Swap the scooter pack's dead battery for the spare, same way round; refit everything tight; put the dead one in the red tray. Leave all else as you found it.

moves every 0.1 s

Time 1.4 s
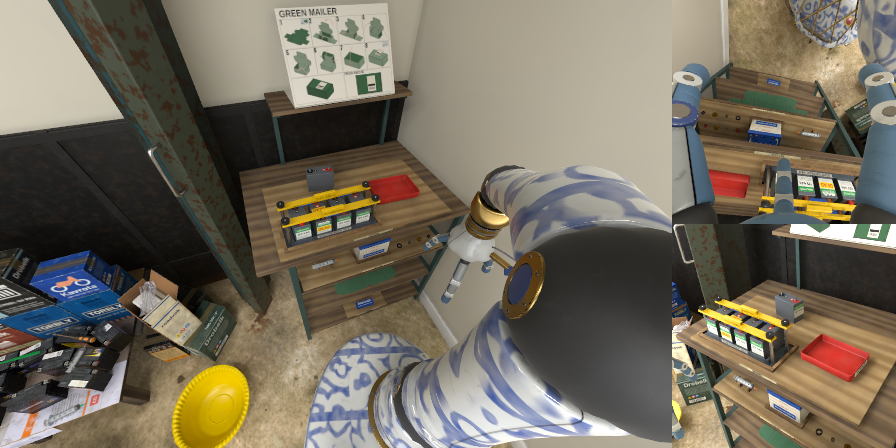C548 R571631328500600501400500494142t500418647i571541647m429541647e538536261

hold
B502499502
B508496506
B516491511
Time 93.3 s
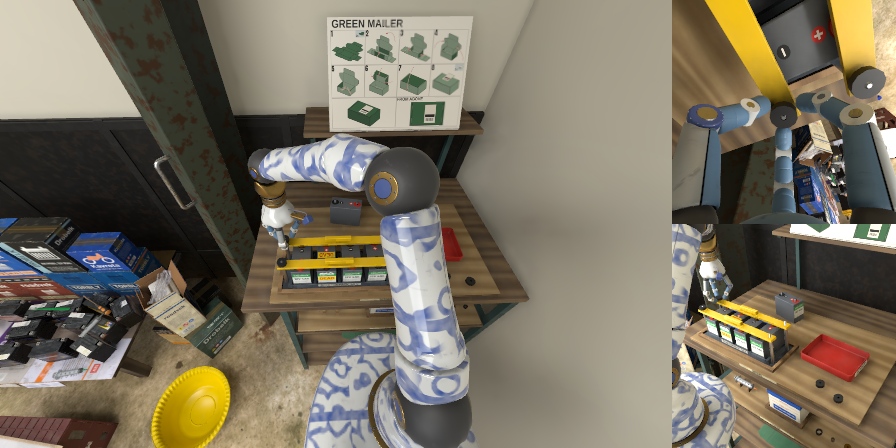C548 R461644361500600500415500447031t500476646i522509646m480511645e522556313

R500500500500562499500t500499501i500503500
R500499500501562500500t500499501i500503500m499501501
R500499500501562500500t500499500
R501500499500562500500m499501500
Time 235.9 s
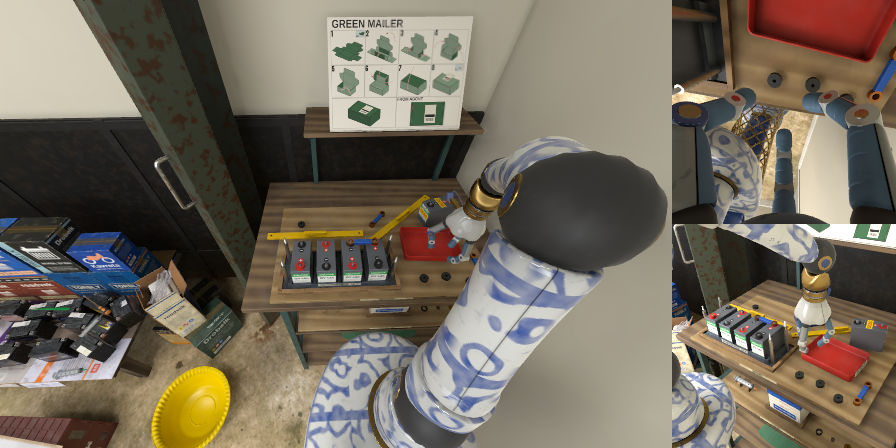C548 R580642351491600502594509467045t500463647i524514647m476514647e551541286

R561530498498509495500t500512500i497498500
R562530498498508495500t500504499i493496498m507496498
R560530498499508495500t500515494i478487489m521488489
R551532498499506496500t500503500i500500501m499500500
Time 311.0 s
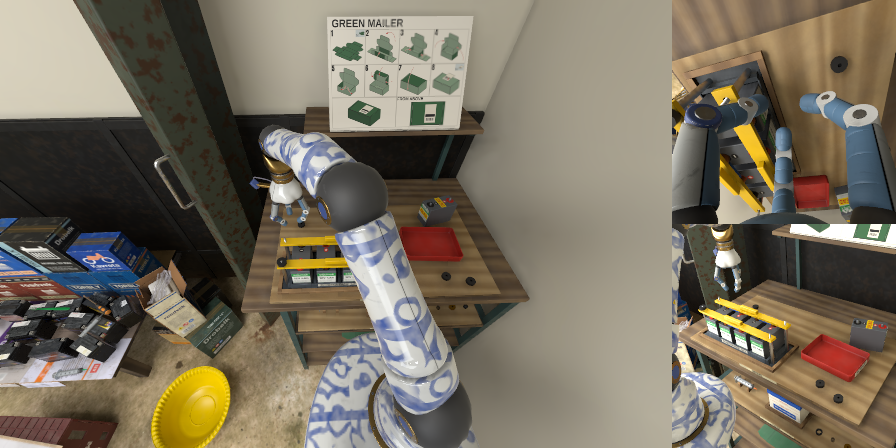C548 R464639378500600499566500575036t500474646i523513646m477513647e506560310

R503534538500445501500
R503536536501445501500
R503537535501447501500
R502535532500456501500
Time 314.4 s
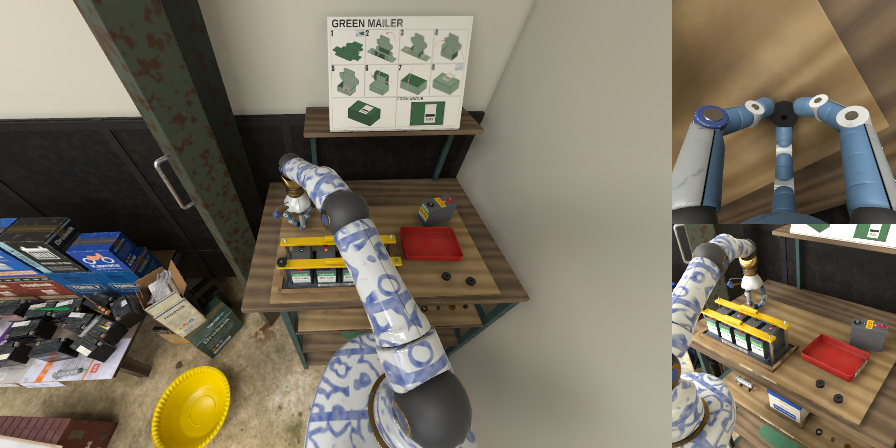C548 R465672402500600500463500593022t500481645i517509645m484510646e505591333

R500487498
R500479494500488500500
R499473488500468500500
R498471484500453500500t500508496i489495495m511493494
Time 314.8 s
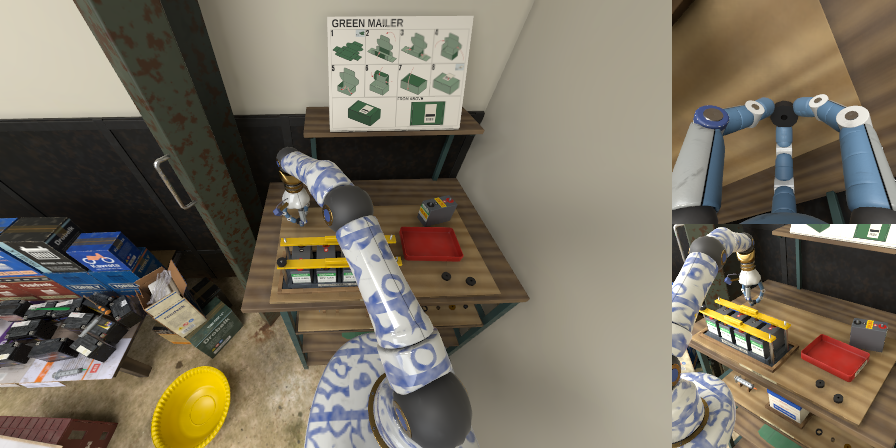C548 R465664399500600501444500583022t500481645i517509645m484510646e507584331

R497473481499446500500t500510496i488494494m513492493
R497475480499443500500t500511495i486493493m514491492
R498476481499443500500t500512495i485492493m515490492
R498476480499443500500
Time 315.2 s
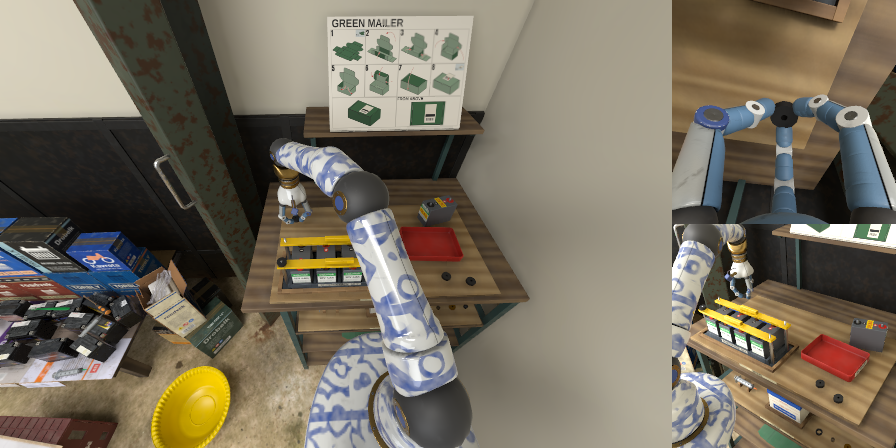C548 R464655392500600501404500527021t500481645i516509645m484509646e512574327

R498476480499443500500i486493493
R497476481499443500500
R497476481499442500500
R498477480499443500500
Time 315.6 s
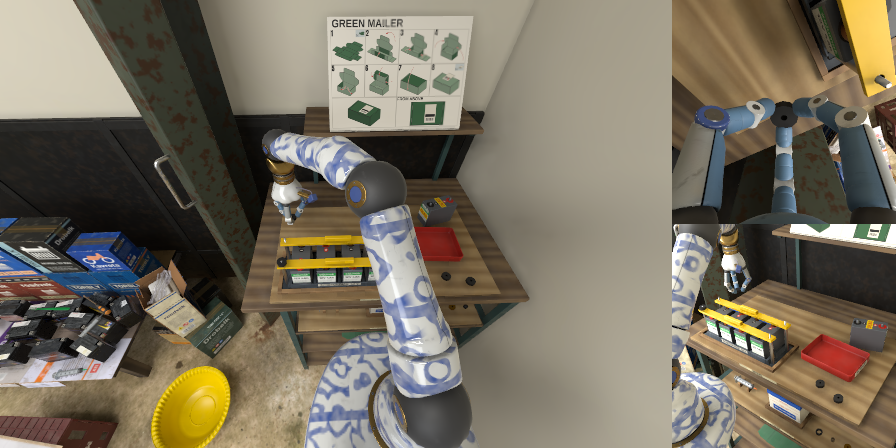C548 R463643383500600500421500438021t500482645i516509645m484509646e517567323

R498477479500443500500
R497481477500443500500
R496487474499443500500
R496494471499445500500
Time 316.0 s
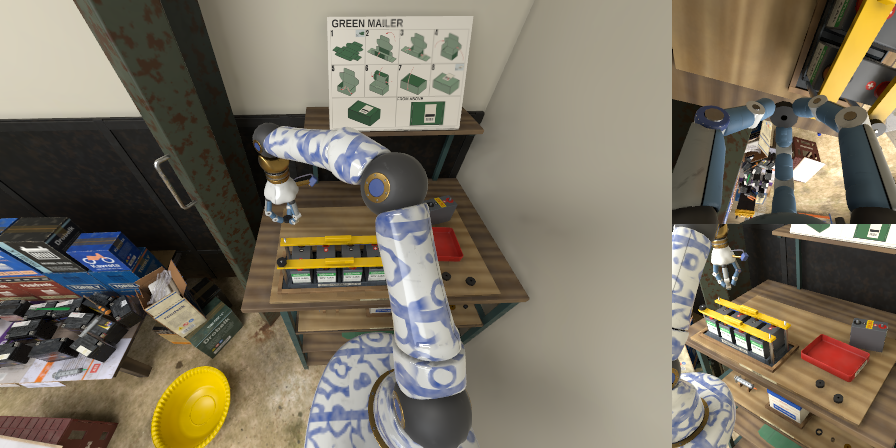C548 R462636373500600501492501400021t500482645i516509645m484509646e523561319

R496498468499448500500
R497502471499461500500
R497506480499481500500
R499507490
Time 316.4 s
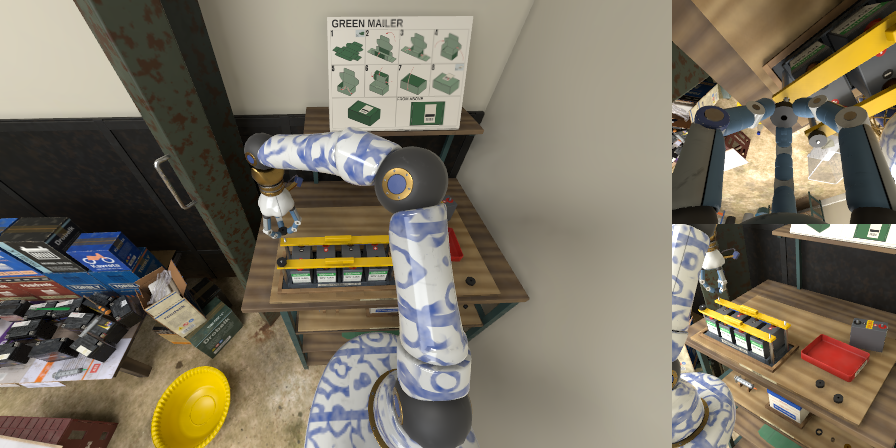C548 R461637362500600500546500411021t500482645i516509645m484509646e526557316

R500505497500499500500t500507497i491496496m511493495
R500503500
R500501500
Rm511492494
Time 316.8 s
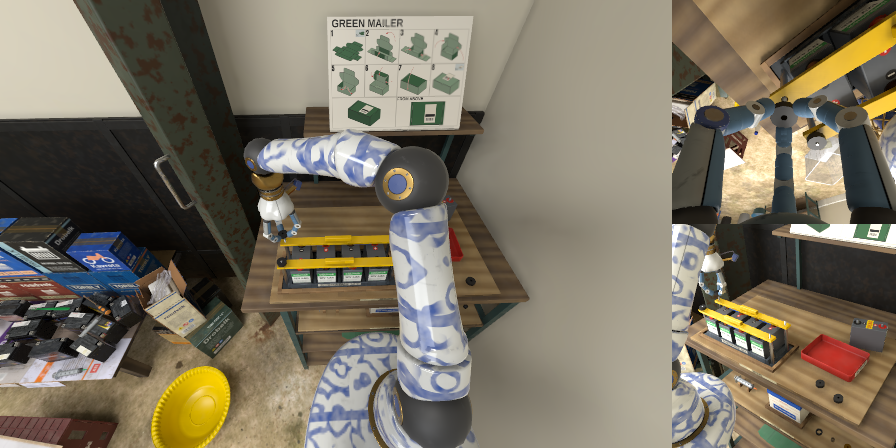C548 R461638361500600500547500411022t500481646i516509645m483510646e526557316

hold
hold
R500503501
R501507501
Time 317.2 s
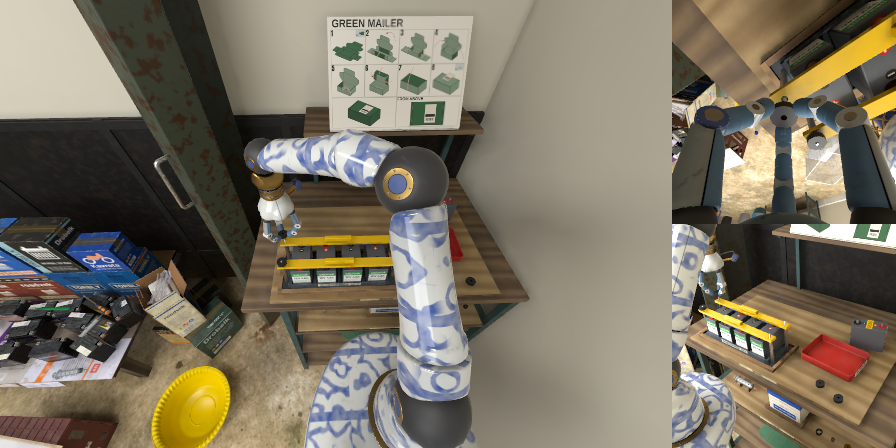C548 R461638361500600500546500411022t500481646i516509645m483509646e526557316

R501508501
R500506500
R500503500
hold
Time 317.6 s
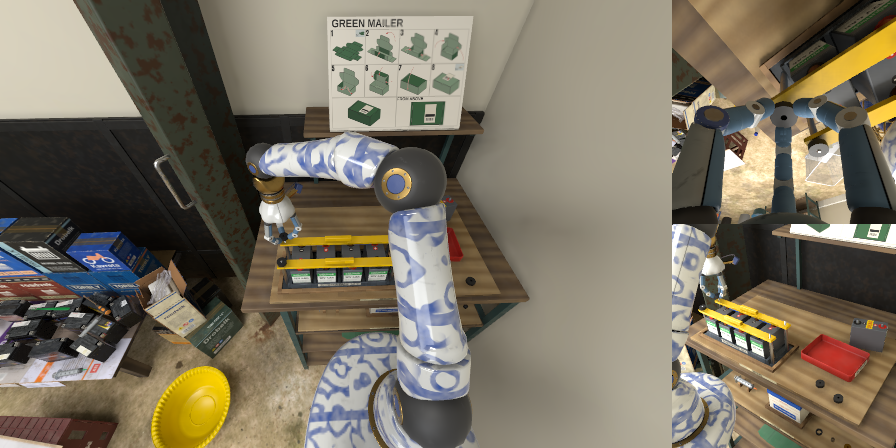C548 R461641361500600500546500411022t500481646i516509645m483509646e526558317

R500501500
R499501499
R500501499
R501500499
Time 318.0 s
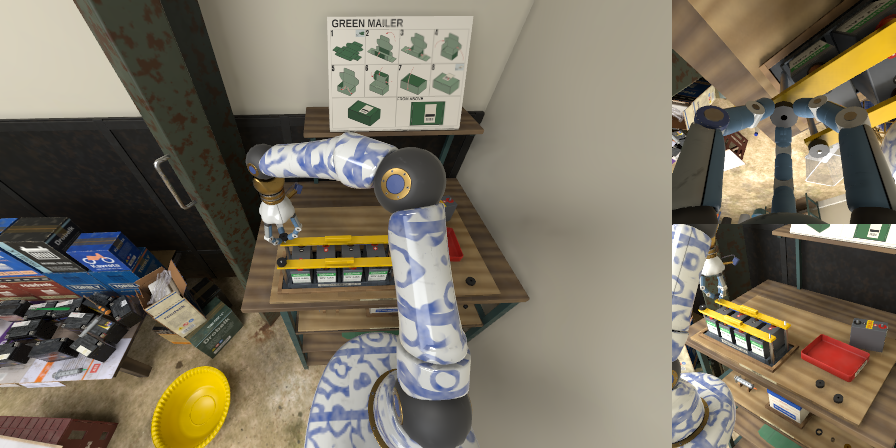C548 R461642361500600500546500411022t500481646i516510645m483509646e526558317

R501501500
R500502501
R500504501i492495496m512494494
R500504500500504500500
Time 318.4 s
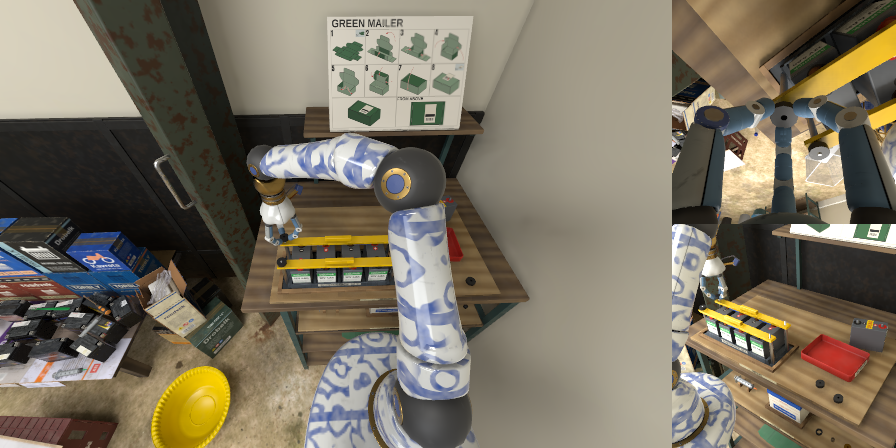C548 R461643361500600500546500411022t500481646i516509645m483509646e526558317

R500503499500524500500
R500501500500546500500
R500500500500558500500t500508496i489496495m511491494
R500500500501560500500t500509496i487496494m512490493
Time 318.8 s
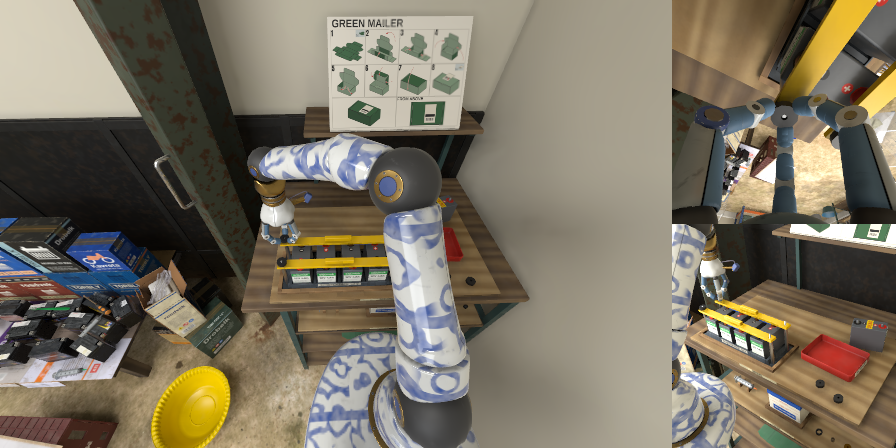C548 R461643361500600500493500400021t500481645i517508645m484510646e524557315

R500500500501560500500t500511495i485495493m514489492
R500500500500559500500i484494492m515488491
R500500500500560500500
R500500500500560499500
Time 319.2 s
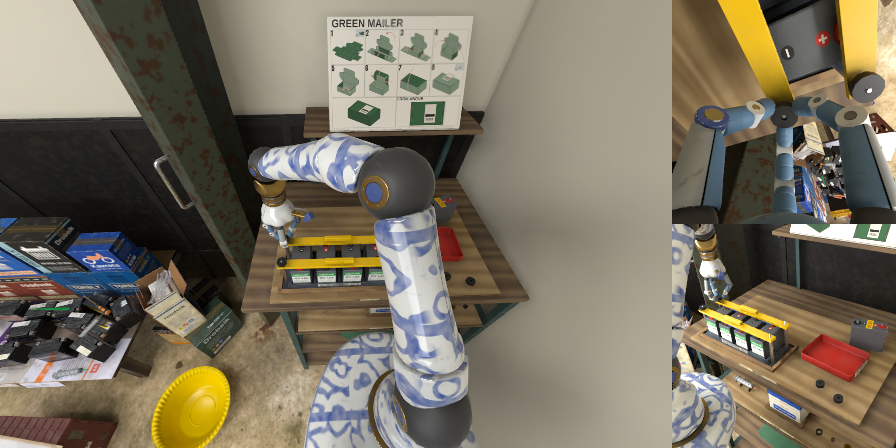C548 R461643361499600500419500441021t500482645i517508645m484510646e519554310

R500500500500560499500
R500500501500560500500
R500500501501560500500
R500500501501560500500
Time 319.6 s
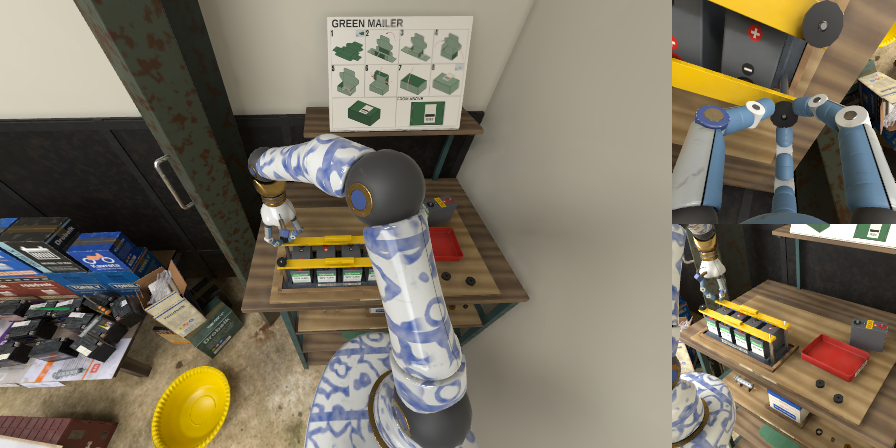C548 R461643361500600500403500523021t500482645i517508645m484510646e515553307

R500500501500560500500i484495493
R500500500500560500500
R500500500500560499500
R500500500500560499500
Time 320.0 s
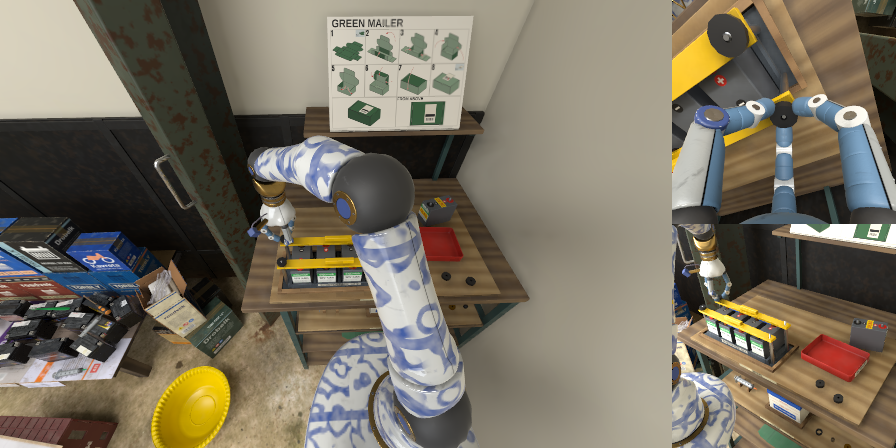C548 R461643361500600500456500590021t500481645i516508645m484509646e511552304

R501500501501560500500
R501500500501560500500
R501500500501560500500
R501500500500560500500
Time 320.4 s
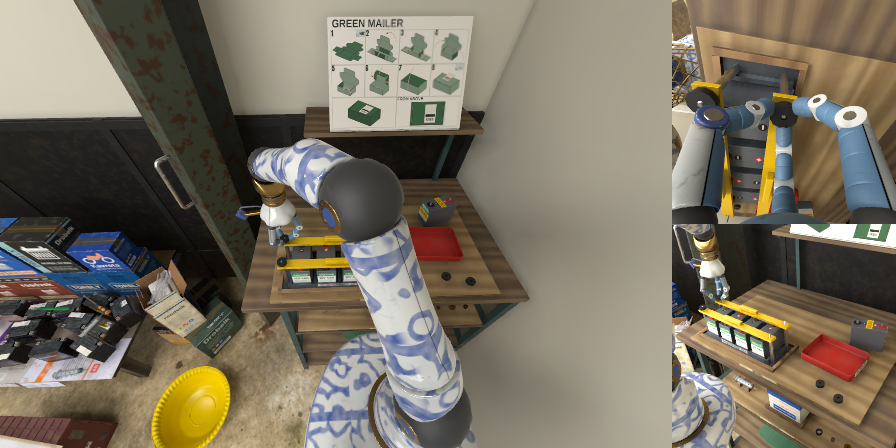C548 R461644361500600500540500592021t500481645i516508645m484509646e508552300

R501500500500560500500
R501500500500560499500i484496492m514489491
R500500500500560499500
R500500500501560500500
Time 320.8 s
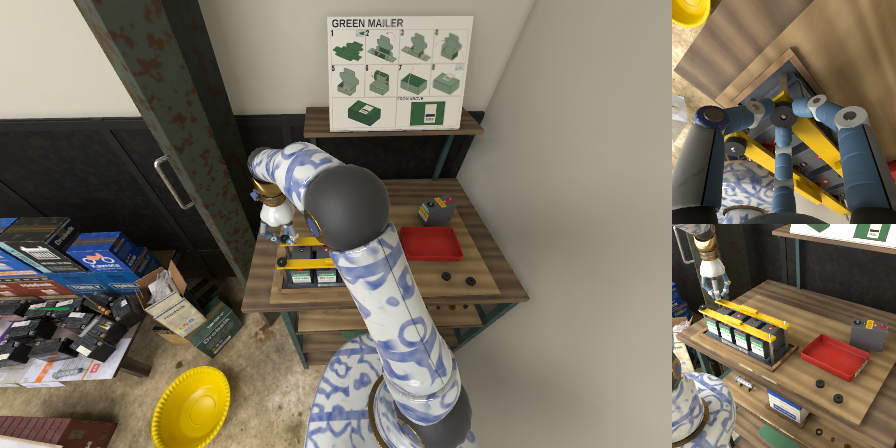C548 R461644361500600500592500539021t500481645i516509645m484509646e504553298

R501500499501560500500
R501500499500560500500
R500500499500560499500
R500500499500556499500
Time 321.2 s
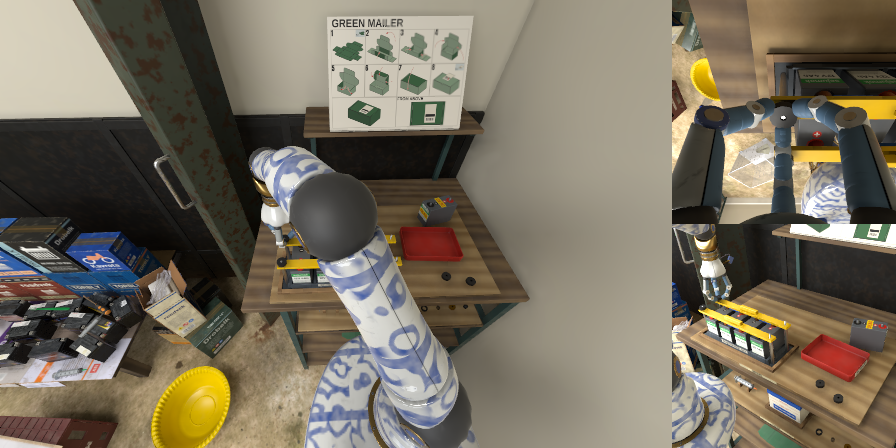C548 R461644361500600500584500445021t500481645i515509645m483509646e500553295

R500500499500536499500i486495493m516489491
hold
R500500500500502500500t500510496i489497495m513491493
Rt500507497i491498497m511492495
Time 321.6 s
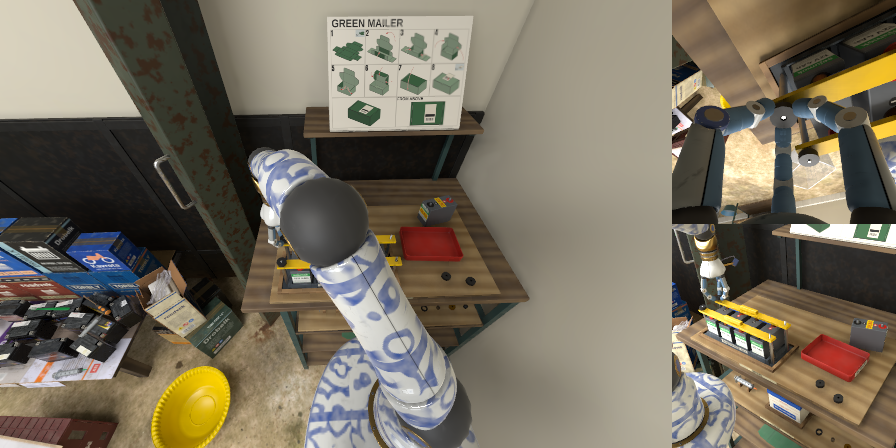C548 R461644361500600500562500422021t500481645i515509645m483509646e498554294

Rt500506498i493499498m509494496
R500500499500499500500t500502499i497499499m503498499
R500500499500494500500t500499500i500500499m500500499
R500500499500474500500i501500500m499500500
R500500500500453500500t500499500i501501500m499501500
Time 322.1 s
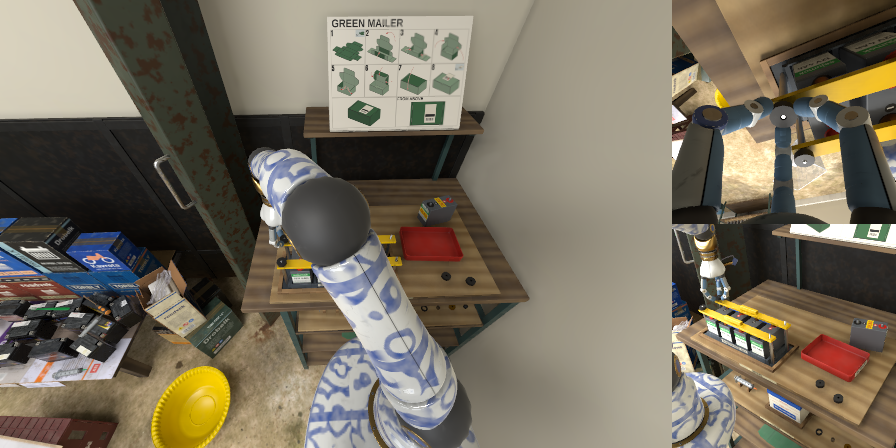C548 R461644361500600500568500427024t500479646i517510646m482509646e499553294

R500500500500443500500t500498500i502501500m498501500
R500500501500441500500m498502500
R500500500499440501500i502501499
R500499500499439501500m498501500
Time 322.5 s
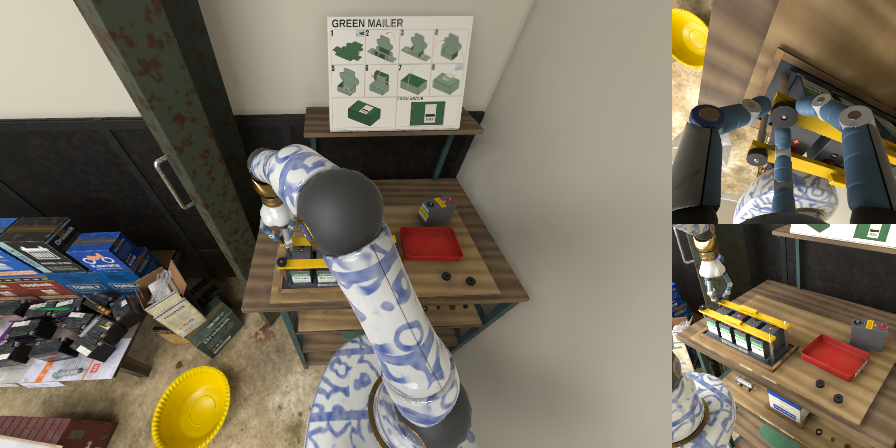C548 R461644361500600500599500510029t500477646i519511645m480511646e503553297

R500499500500440500500t500498500i502501500m499501500
R500500500500440500500i502501501m499502500
R501500500499440500500i502501501
R501500501499440501500t500499500i502501501
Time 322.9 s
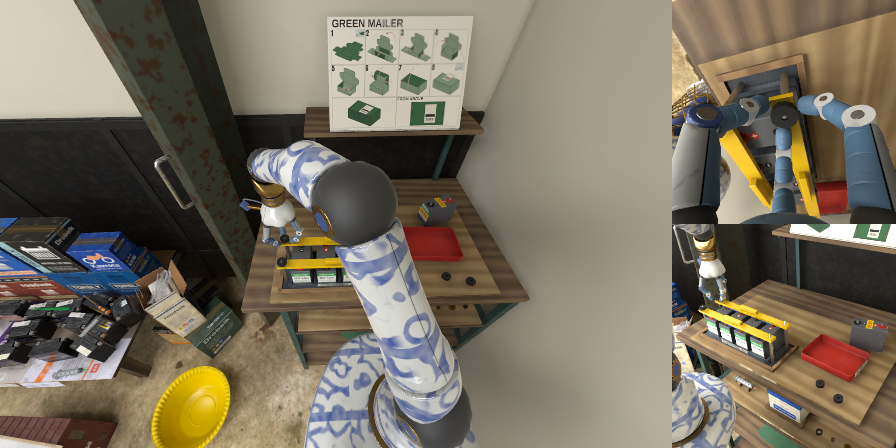C548 R461644361500600500556500583033t500475646i521512646m479512646e507552300

R500499500500440501500
R500500500500441500500
R500500500500440500500
R500500500499440500500
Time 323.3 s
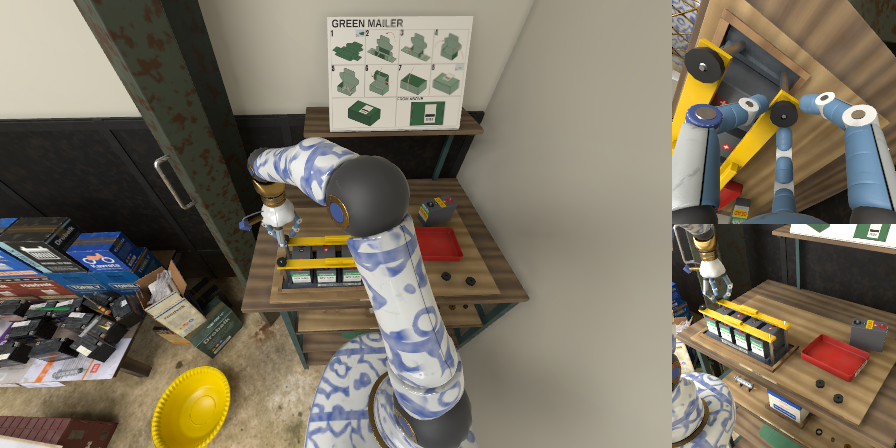C548 R461644361500600501473499596034t500475646i522513646m478513646e511552303

R501500500499440500500m499500500
R500500500499440500500
R500500500500440500500
R500499500500440500500
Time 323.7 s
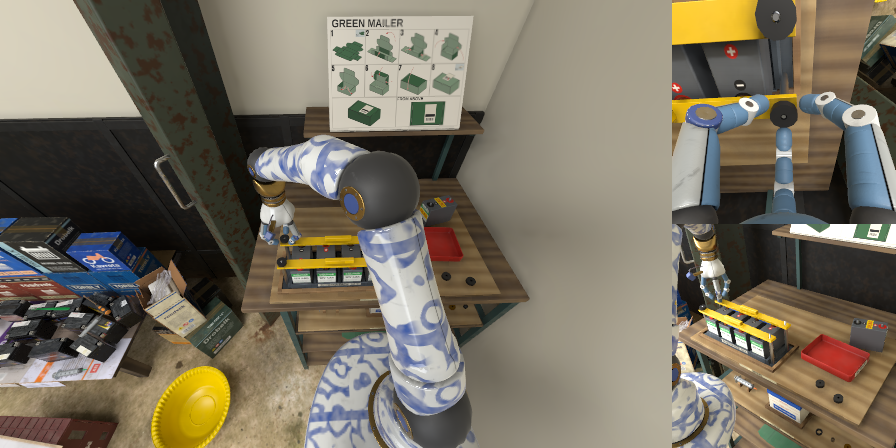C548 R461644361500600500409500541035t500475646i522513646m478513646e514553306

R500500500499440500500
R500500500499440500500
R501500500500440500500
R501499500500440501500
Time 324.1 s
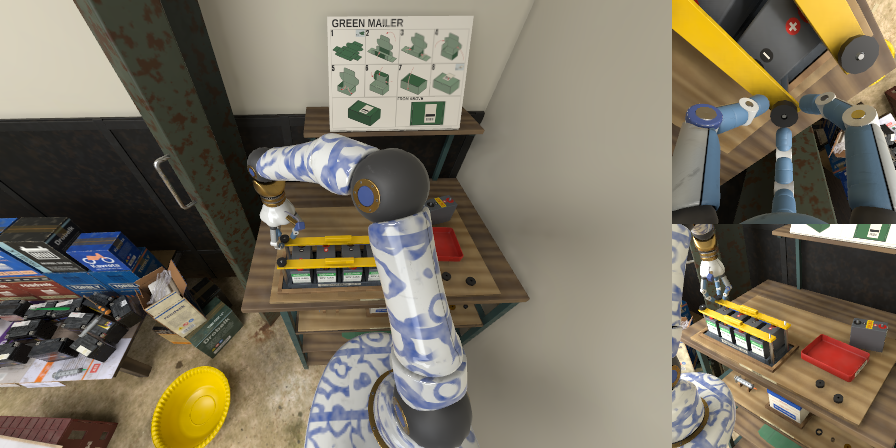C548 R461644361500600500410500457035t500475646i522513646m478513646e518554309

R500500500499441500500
R500500500499440500500
R500500500500440500500
R500500500500440500500
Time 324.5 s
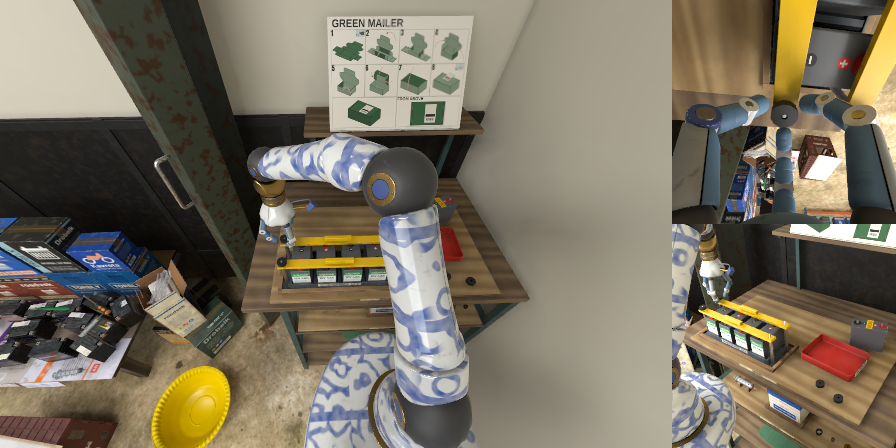C548 R461644361500600500475500403035t500475646i522513646m478513646e522556313

R500500500500440500500
R500500500499444501500
R500500500499464500500
R500499500500486500500
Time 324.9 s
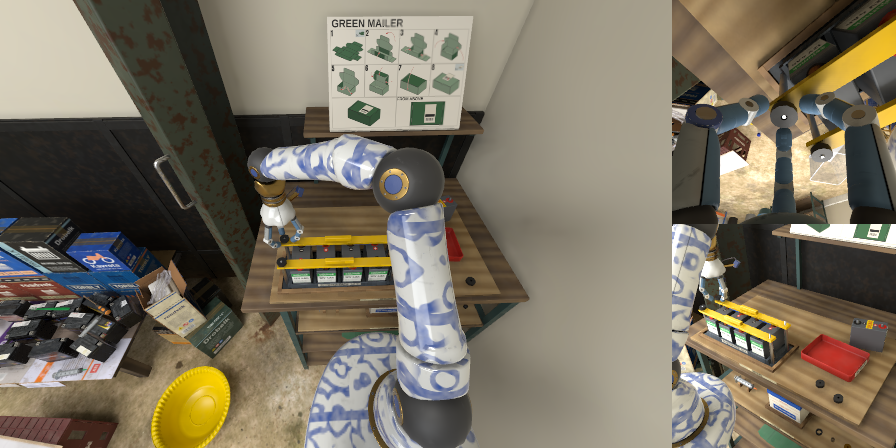C548 R461644361500600500546500411035t500475646i522513646m478513646e526559317

hold
hold
R501500500500502500500t500501500i498499500m502499500
R501500500500503500500t500504500i496498500m504498500
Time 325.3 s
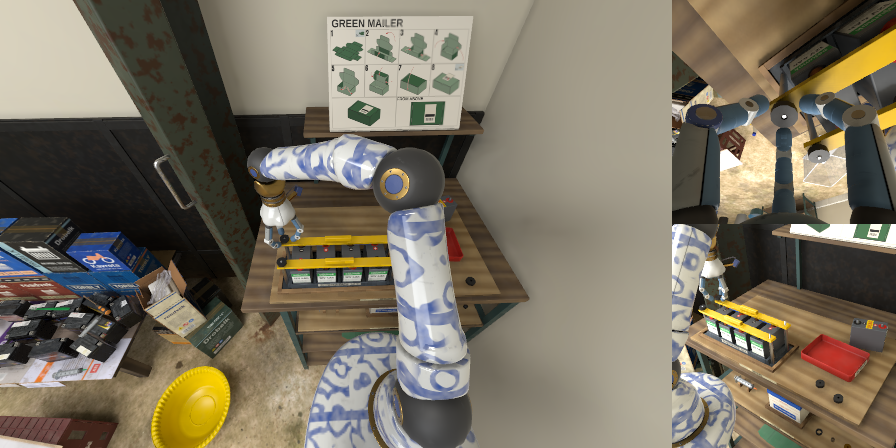C548 R461644361500600500547500412034t500475646i522513646m478513646e526558317

R501500500500504500500
R500500500500508500500t500504500i496498500m504498500
R500500500500527500500t500504500i496498500m504498500
R500500500500547500500t500501500i499499499m502499499
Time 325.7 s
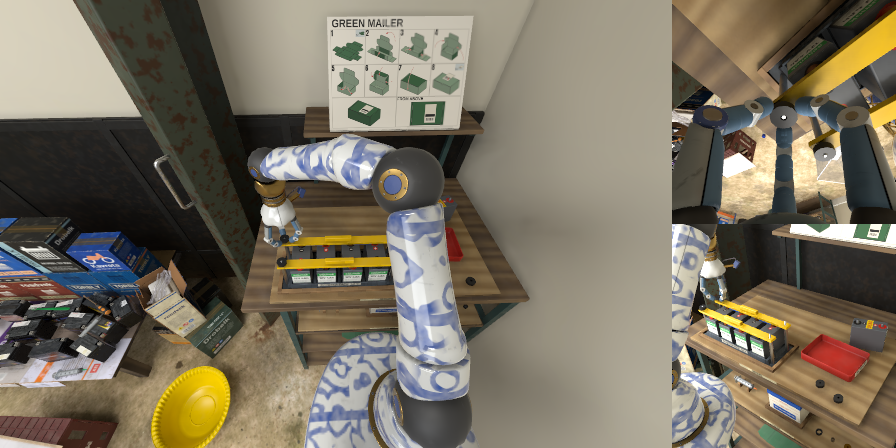C548 R461644361500600500530500405025t500480646i517510646m482511647e525558316

R500500500501557500500t500505498i493495496m507495496
R500500500501559500500t500510495i487492493m513490493
R500499500500560500500t500512494i484491491m515489491
R500499500500560500500i485492492
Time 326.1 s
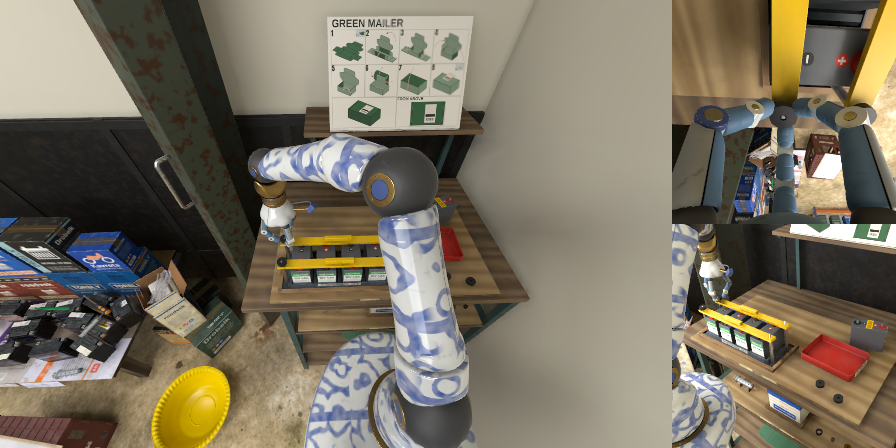C548 R461644361500600500449500414021t500481645i516509645m484511645e521555312

R501499501500560500500m514489492
R501499500500560500500m513489492
R501499500500560499500
R501499500500559499500
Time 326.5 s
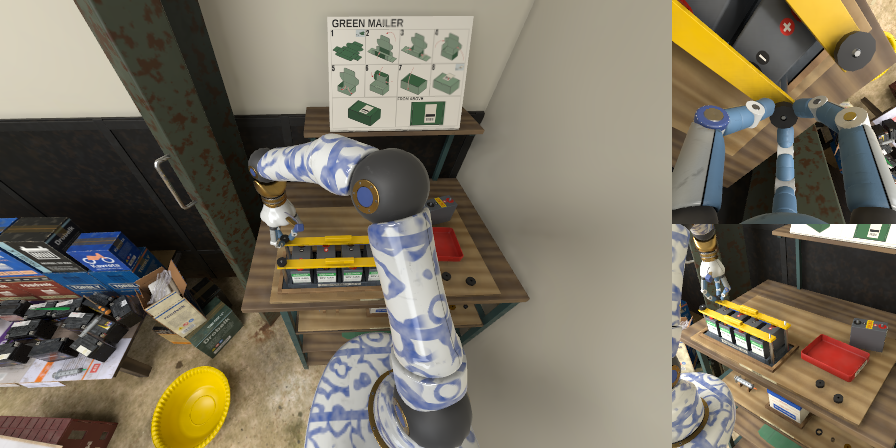C548 R461644361500600500401500483021t500481645i515510645m484511645e517554308

R501499500500560500500
R501499500501560500500
R501499500501559499500
R501499500500559500500
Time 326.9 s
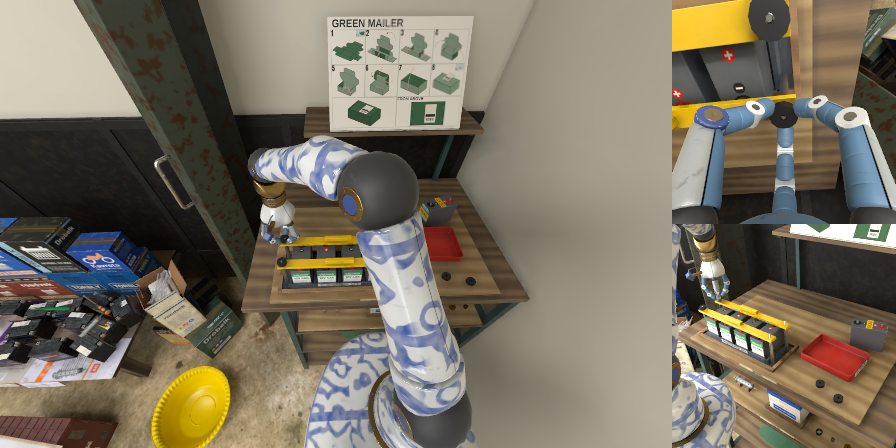C548 R461644361500600500423500564021t500481645i515509645m484511645e513553305

R501499500500560500500m513488492
R501499500500560500500
R501499500500560499500
R501499500500560500500
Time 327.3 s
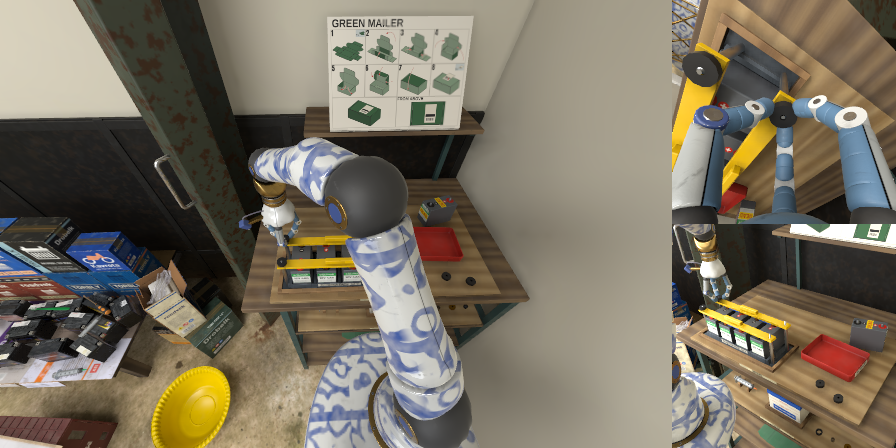C548 R461644361500600500499500600021t500481645i515509645m484510645e509552302

R501499500501560500500
R501499499501560499500
R500499499500560499500
R500499500500559500500
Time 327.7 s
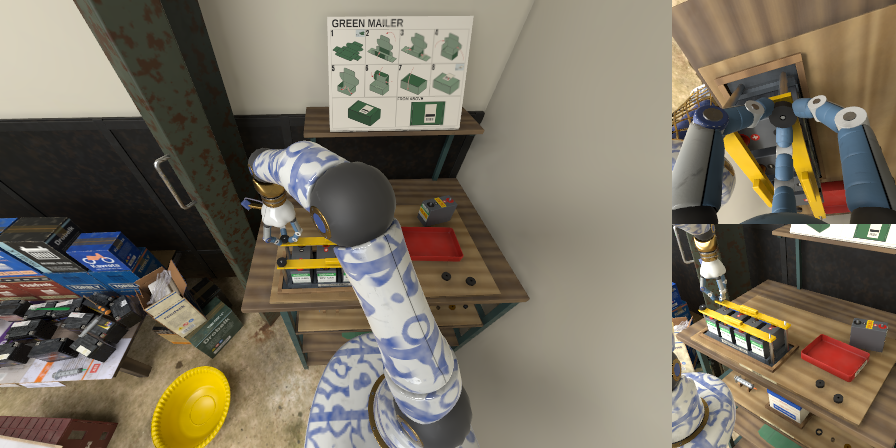C548 R461644361500600500576500565021t500481645i515509645m484510645e505552299

R500499500501559500500
R500499499501559500500t500513494i487492493m512488492
R500499500500560500500
R499499500500560500500
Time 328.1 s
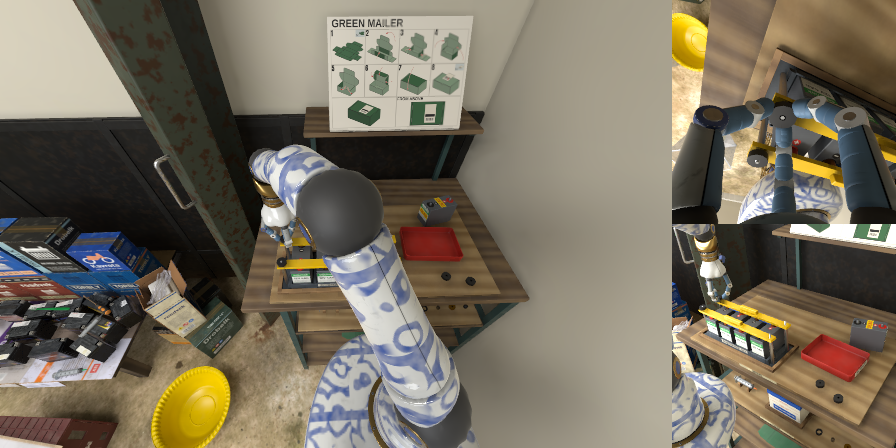C548 R461644361499600500599501485021t500481645i515509645m484509645e501553296

R499499500500560499500
R499499500500556499500
R499499500500536500500i488491493m514489492
hold
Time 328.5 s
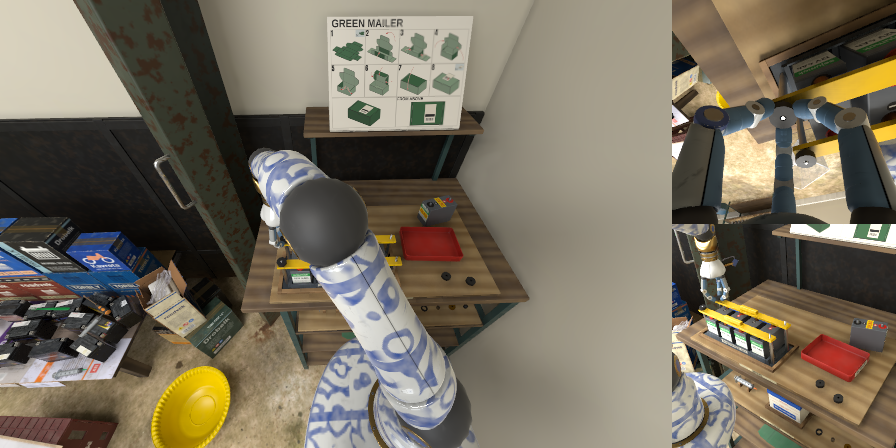C548 R461644361500600500564500423021t500481645i515510645m483510646e498554294

hold
hold
Rt500506498i494495497m507494497
R499499501500494500500t500499500i499500500m500499500
R500499500500473500500i501500500m499500500
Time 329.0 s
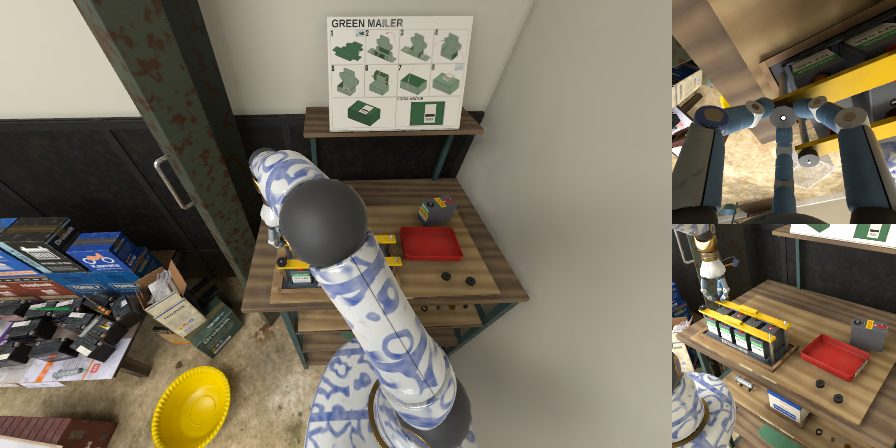C548 R461644361500600500564500423023t500481646i515510646m483510646e498554294

R500499500500452500500t500498500i501500500m499500500
R500500500500441500500t500498499i502500499m499501499
R500500500500440500500t500498499i502500499m498502499
R500500500500440501500t500498500
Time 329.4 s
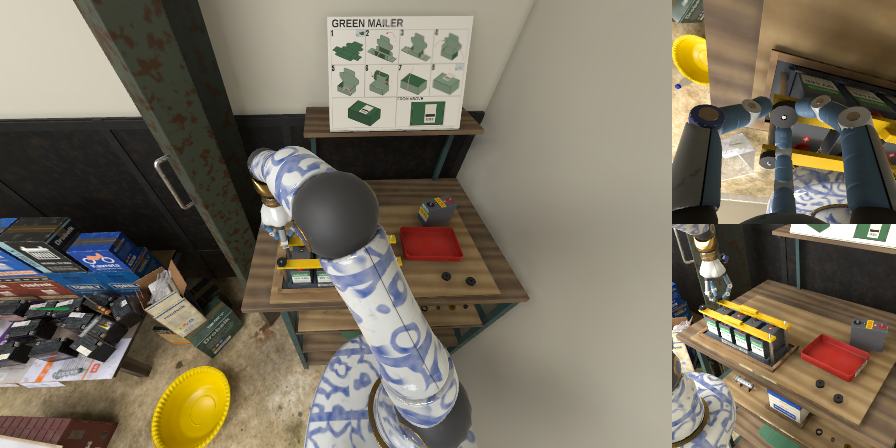C548 R461644361500600500599500488027t500478645i517512645m481511646e502553296

R500500500500440501500t500499500m499501500
R500500500500440500500t500499501i502501501m499501501
R500499500499440500500t500499501i503501501m498501501
R500499500499440500500t500498501i503501501
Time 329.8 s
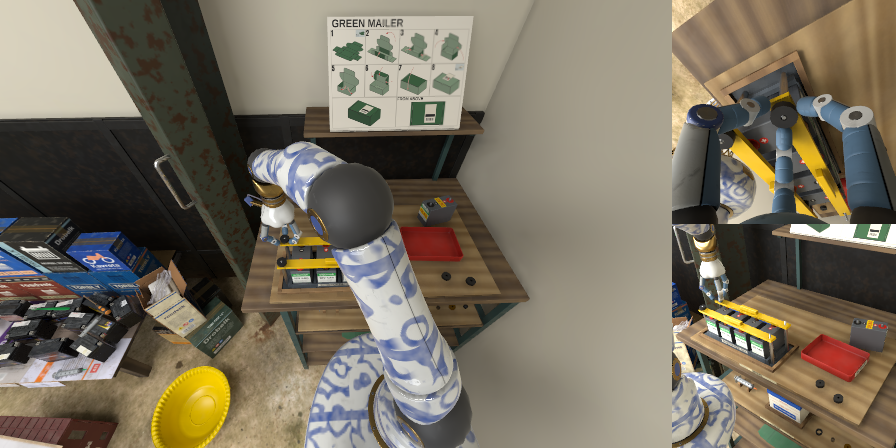C548 R461644361500600500573500568031t500476646i519512646m479512646e506552299

R501500500499440500500
R501500500500440501500i502500500
R500500500500440501500
R500500500500440500500i501500500
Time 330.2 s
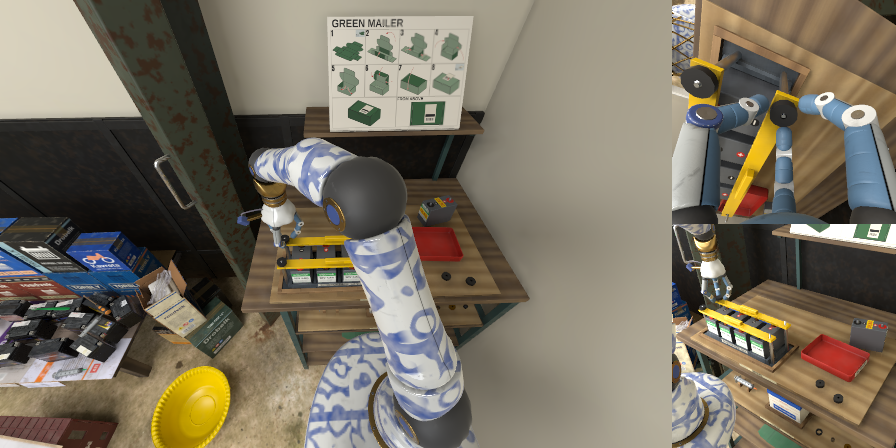C548 R461644361500600500505500600034t500475646i521513646m479513646e510552302

R500500500499440500500
R500500500499440500500
R500499500500440500500
R500499499500441500500
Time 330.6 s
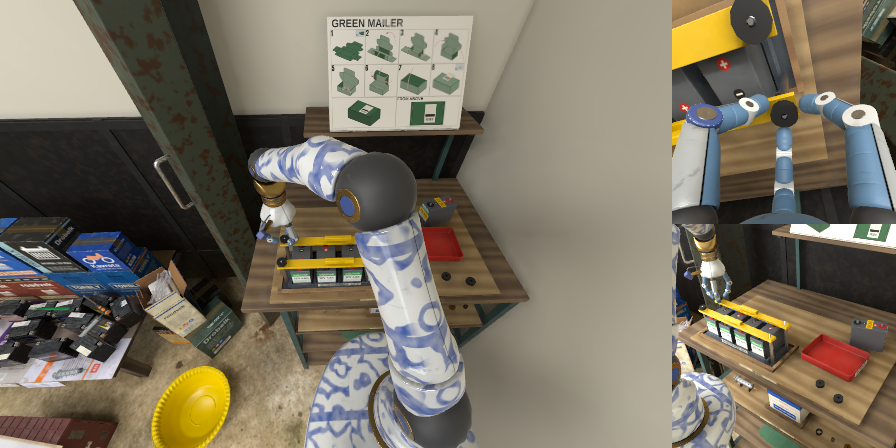C548 R461644361500600500420500560034t500475646i522513646m479513646e513553305

R500500500499440500500
R501500500499440500500
R501500500500440500500
R500500499500441500500
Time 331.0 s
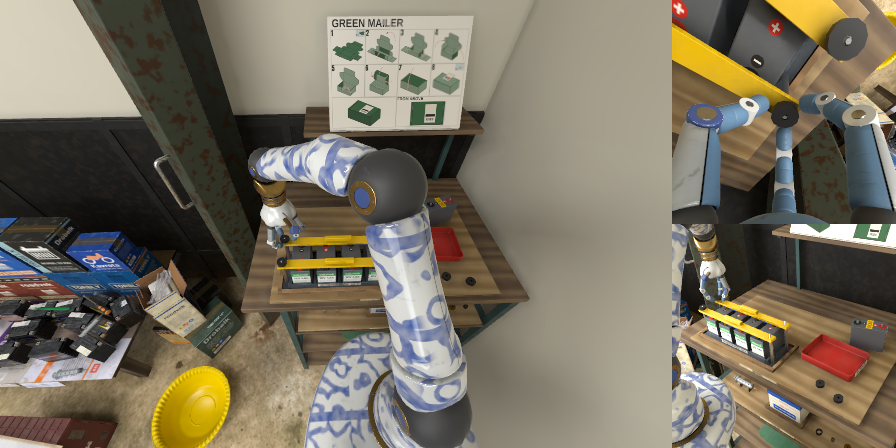C548 R461644361500600500403500477034t500475646i522513646m479513646e517554308

R500500500500441500500
R500500501499440500500
R500500500499440500500
R500500500500440501500
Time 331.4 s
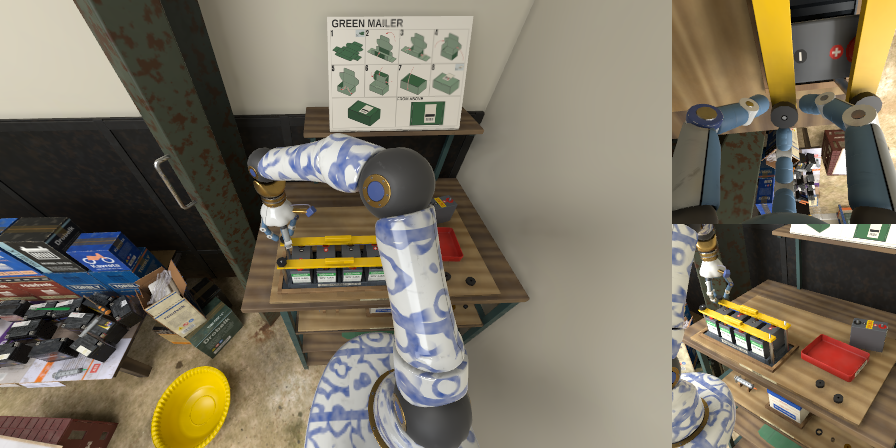C548 R461644361500600500454500411034t500475646i522513646m479513646e521555312

R500500499500440501500
R500499499500440500500e513508513
R500499500500444500500
R501500501500464500500
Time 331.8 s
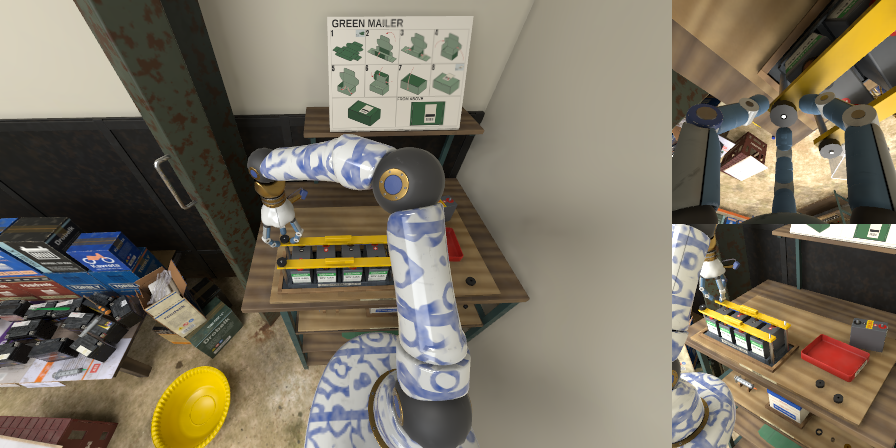C548 R461644361500600500537501407034t500475646i522513646m479513646e526558317

R501500500500487500500
hold
hold
R500500500500501500500t500502500i499499500m501499500
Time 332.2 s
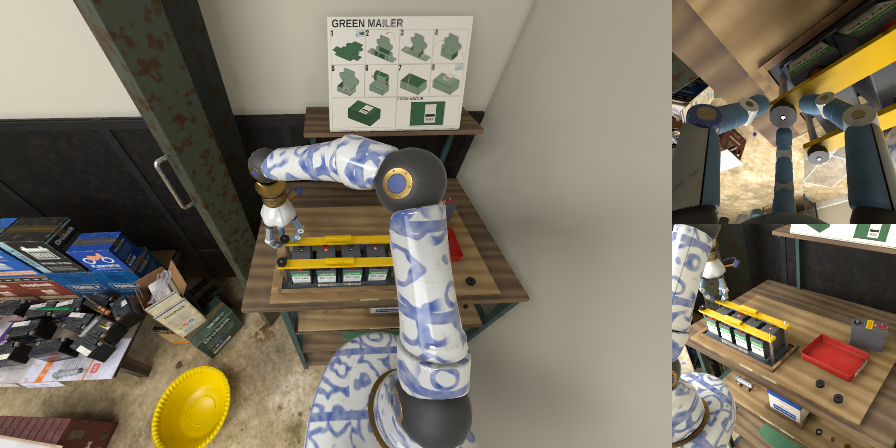C548 R461644361500600501548501412034t500475646i522513646m479513646e527559318

R499500500500502500500t500504500i497498500m503498500
R499500500500504500500t500504500
R500500500500508500500t500504500i497498500m503498500
R500499500500527500500t500504500i497498500m503498500
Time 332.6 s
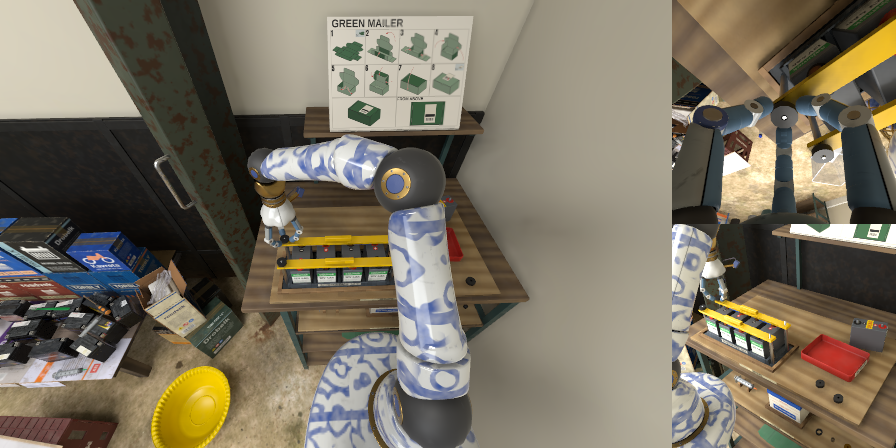C548 R461644361500600500538501408026t500479646i519511646m482511646e526559317

R500499500500547500500i497498500m503498500
R500500500500557500500t500502499i497499499m503498499
R500500500500559500500t500507497i489496495m510494495
R500500500500560500500t500512494i483493491m515490491
